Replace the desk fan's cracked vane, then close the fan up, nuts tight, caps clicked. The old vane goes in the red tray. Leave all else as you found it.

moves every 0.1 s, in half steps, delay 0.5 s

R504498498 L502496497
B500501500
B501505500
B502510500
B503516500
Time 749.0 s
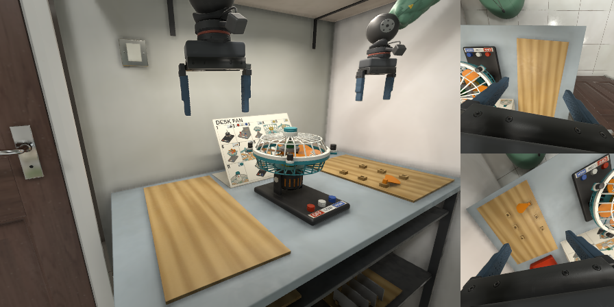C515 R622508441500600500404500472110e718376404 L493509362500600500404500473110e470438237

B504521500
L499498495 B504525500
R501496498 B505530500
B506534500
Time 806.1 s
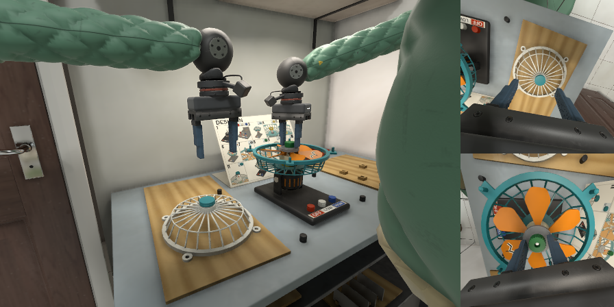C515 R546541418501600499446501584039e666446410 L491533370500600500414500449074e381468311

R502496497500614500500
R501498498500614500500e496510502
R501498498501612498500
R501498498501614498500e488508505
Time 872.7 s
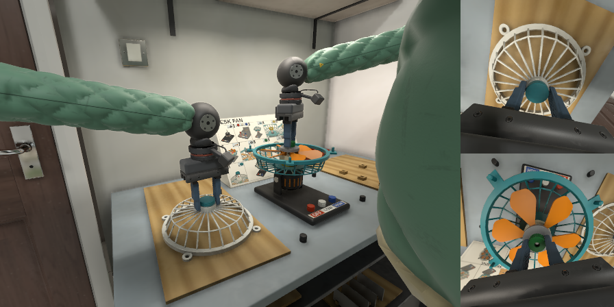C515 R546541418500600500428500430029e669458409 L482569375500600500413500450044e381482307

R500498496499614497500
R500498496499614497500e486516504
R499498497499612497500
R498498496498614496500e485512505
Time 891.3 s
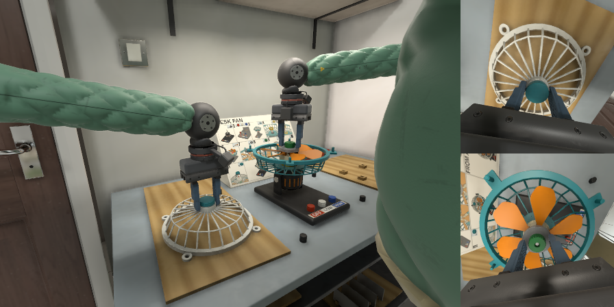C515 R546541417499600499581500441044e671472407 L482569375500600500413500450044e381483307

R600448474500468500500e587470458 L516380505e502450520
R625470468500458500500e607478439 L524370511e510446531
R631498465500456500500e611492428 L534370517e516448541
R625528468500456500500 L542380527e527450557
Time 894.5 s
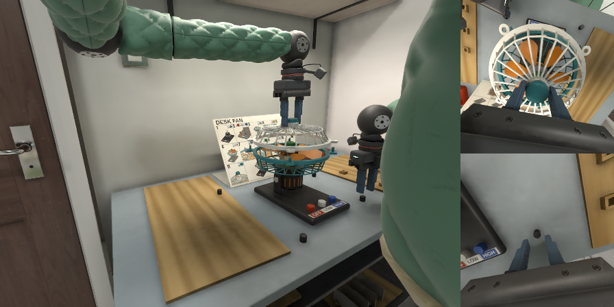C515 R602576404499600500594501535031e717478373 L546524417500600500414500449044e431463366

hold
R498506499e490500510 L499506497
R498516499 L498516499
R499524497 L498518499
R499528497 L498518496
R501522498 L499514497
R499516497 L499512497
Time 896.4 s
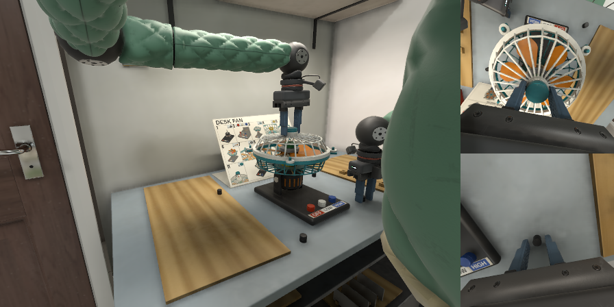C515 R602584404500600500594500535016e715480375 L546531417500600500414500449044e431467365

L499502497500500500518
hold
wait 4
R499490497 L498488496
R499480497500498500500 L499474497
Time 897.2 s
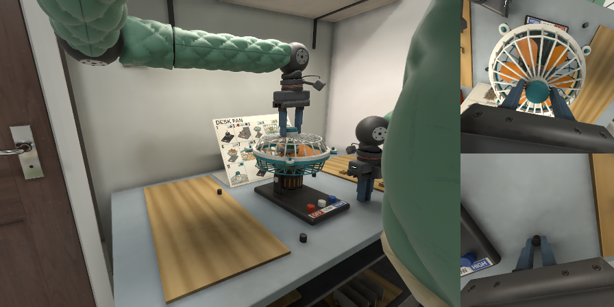C515 R602584404500600500594500535015e715480375 L546532417500600500414500449062e431468365

R498458496500490500500 L498456492
R497432498500476500500 L498436480500502500500
R491406499500460500500e501464505 L493444448500506500470
R484388500501448498500e497454512 L489474403500512500500e473490482
R473380503501440498500e489456519 L483508377500518500500e466508476
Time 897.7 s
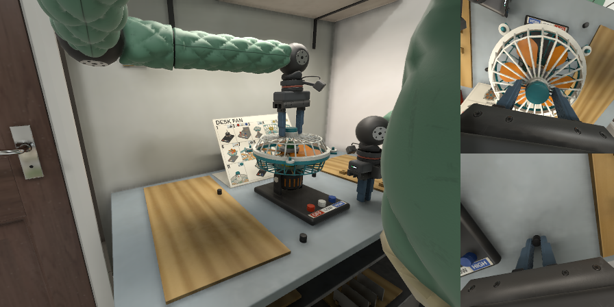C515 R602583404500600500594500535015e715480375 L546532417500600500414500449062e431467365

R462380506500436500500e481460526 L482536372500518500500e467526474
R447386511498436499500e466464538 L484562375500518500500e474544478
R436396514498438499500e451466553 L488576385500518500500e480550479
R428416516500446500500 L489586395498518499500e480554479
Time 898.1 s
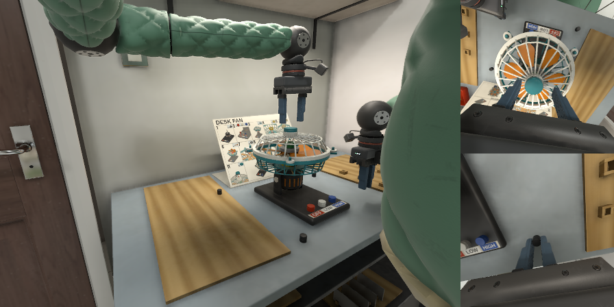C515 R601567404499600500584501554015e717472374 L545521410500600500412500452062e426462363

R427444515500458500500 L489596403497518501500
R440474512500474500500 L490606413499518502500
R466502506 L492614426500518500500
R489516498502498501500 L493614443500516500500e498572480
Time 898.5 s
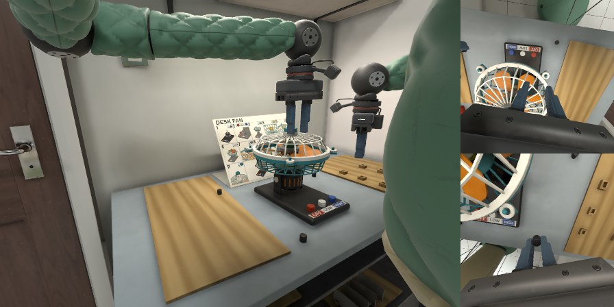C515 R593545405500600500555500583015e714465378 L543528386500600501407500463032e420466358

L496608463500514500500e502560485
L499590478500510500500e503550488
L498558492500506500500e502536489
L498530496e501518494
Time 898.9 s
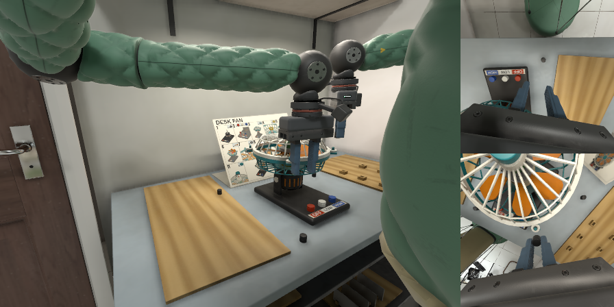C515 R578533409500600500526500597015e701461390 L540552364500600500403500477032e417483353

L498512496e499506497
hold
hold
hold
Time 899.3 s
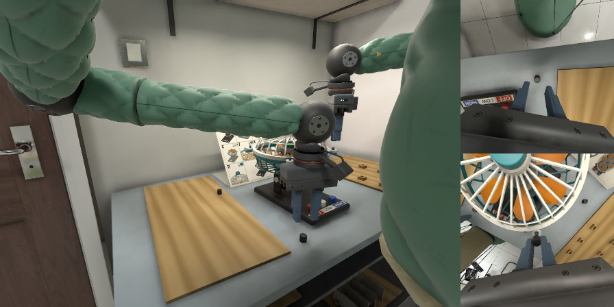C515 R578535409500600501525499597015e701462390 L540573358500600500401500486032e418494350

hold
L500496500
hold
hold
hold
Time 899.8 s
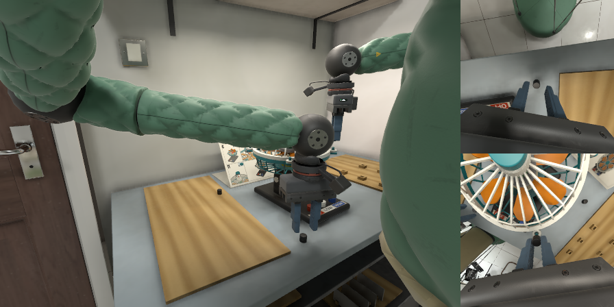C515 R578535409500600501525499597015e701462390 L540576357500600500401500487032e418494350

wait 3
R499508497 L499508497
R498520496 L499518497
R498524496 L498524496
R499520497 L498526496
R499516497 L499524497
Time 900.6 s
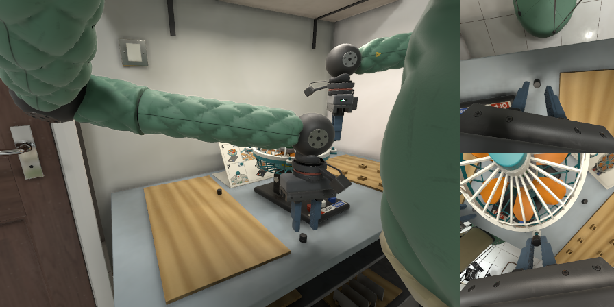C515 R578535409500600501525499597015e701462390 L540576358500600500401500487032e418494350

R499514497 L499518497
R497508498 L499508497
hold
hold
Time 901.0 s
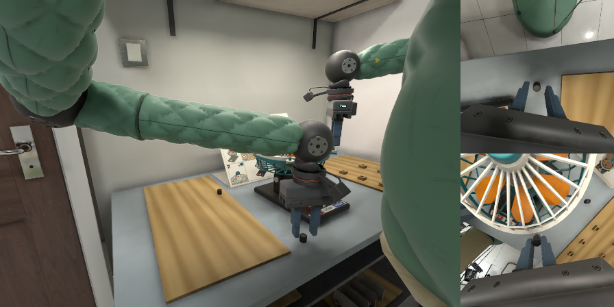C515 R578540409500600500525500597015e701464390 L540581358500600500401500487032e418497349

L498498499500500500468
hold
hold
hold
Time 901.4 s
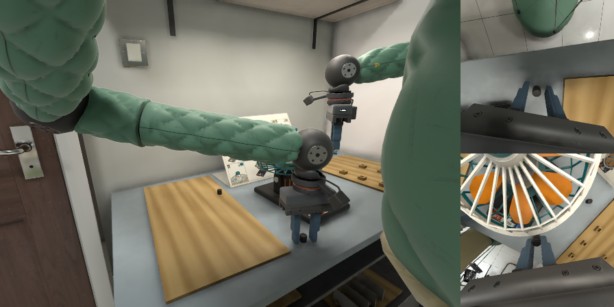C515 R578542409500600501525499597015e700465390 L540584357500600500401500487032e418499349

hold
hold
R497502498500500500511
hold
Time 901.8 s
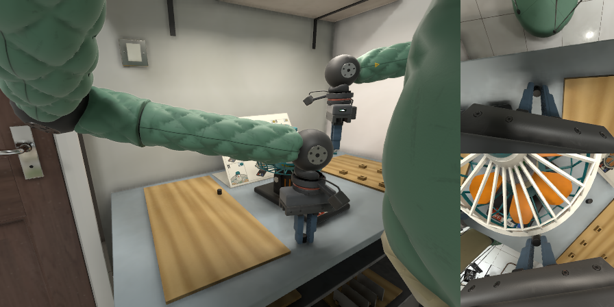C515 R578542409500600500525499597015e700465390 L540584357500600500401500487016e418499349

hold
R499500497
R500492496
R500484496
R499478497
R499476497
R497480498
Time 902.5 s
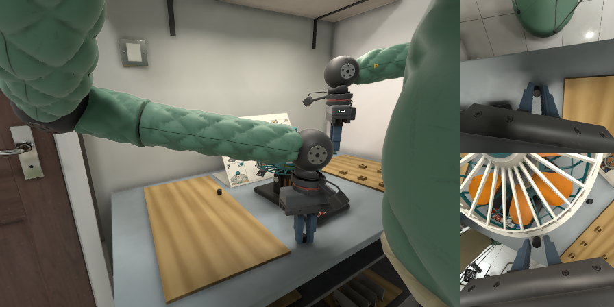C515 R578543409500600500525500597026e700465390 L540584357500600500401500487016e418499349

Re492494507
hold
R499496497
R500496496500500500474
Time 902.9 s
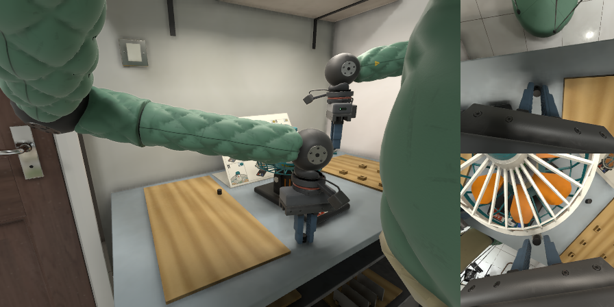C515 R578540409500600500525500597026e701464390 L540584357500600500401500487016e418499349

hold
hold
hold
hold
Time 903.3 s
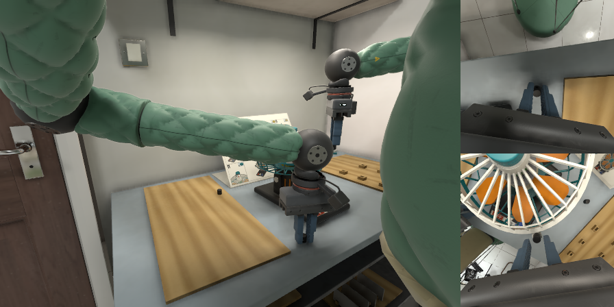C515 R578538409500600500525500597026e700463390 L540584357500600500401500487016e418499349

hold
hold
hold
R499502497
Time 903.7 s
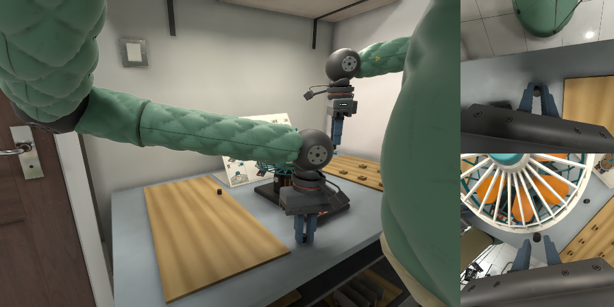C515 R578538409500600500525500597026e701463390 L540584357500600500401500487016e418499349

R499508497
R498514499
R498524499
R498534499
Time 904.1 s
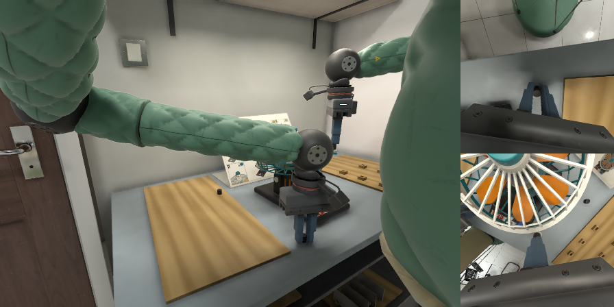C515 R578538409500600500525500597000e701463390 L540584357500600500401500487016e418499349

R499540497
R499544497
hold
R498536499
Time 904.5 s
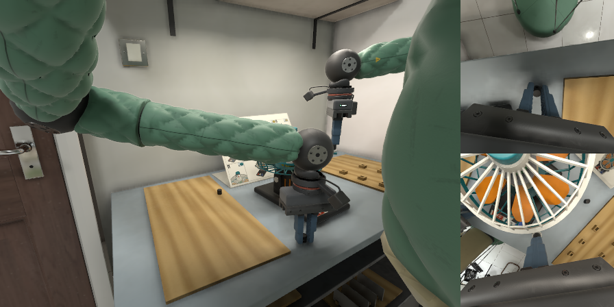C515 R578539409500600501525499597000e701463390 L540584357500600500401500487016e419499349

R498526499
R499514497
R499502497
R499498497500500500526
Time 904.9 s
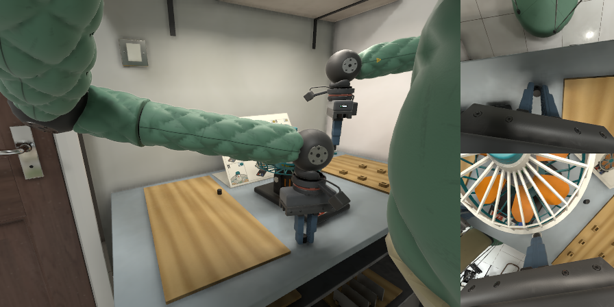C515 R578539409500600501525499597000e701464390 L540584357500600500401500487016e419499349

R498496496
hold
R498496496
R499500497
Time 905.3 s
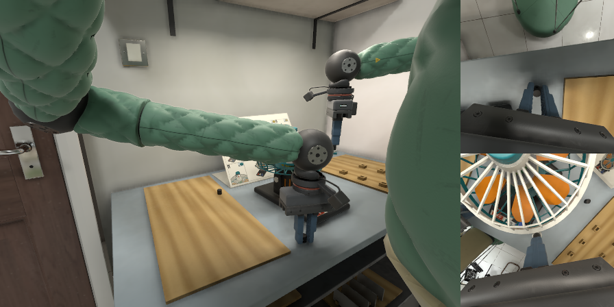C515 R578539409500600500525500597000e700464390 L540584358500600500401500487016e418499349

R499506497
R499512497e492500507
R498514499e491502508 Le501496503
R498510499
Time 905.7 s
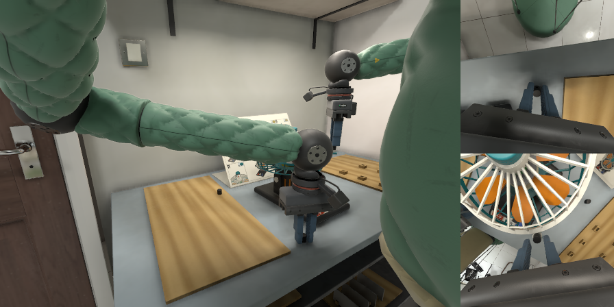C515 R578539409500600500525500597026e701464390 L540584358500600500401500487016e418499349

hold
hold
R498496496501500498474
hold
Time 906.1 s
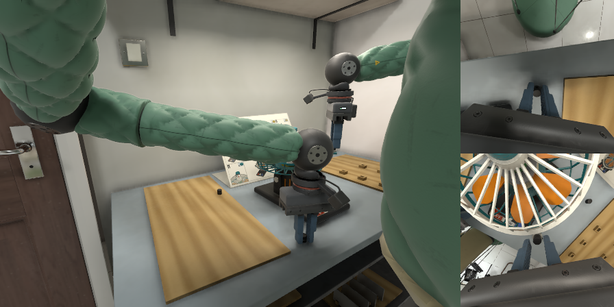C515 R578541409500600500525500597026e700464390 L540584357500600500401500487016e418499349

R499498497500500500500
R499498497
hold
hold
